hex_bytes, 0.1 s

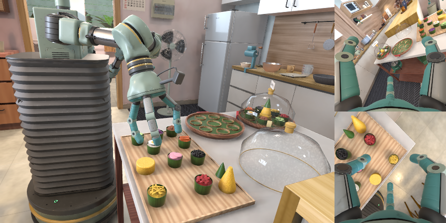R -10 220 432, 30 91 -30, -84 9 -54, 97, tips 0 -56 146, 49 28 147, -49 28 147. L -108 112 1195, 71 7 -70, -70 11 -71, 142, tips 0 82 147, 71 -41 147, -71 -41 147. Base. Camera 1110, 2 35 94, 100 -5 0

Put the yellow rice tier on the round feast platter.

7FE7FC7FC8008008005118008008008008008008008008007FE7FC7FC8008008000008008008008008008008008008008E68B57B5
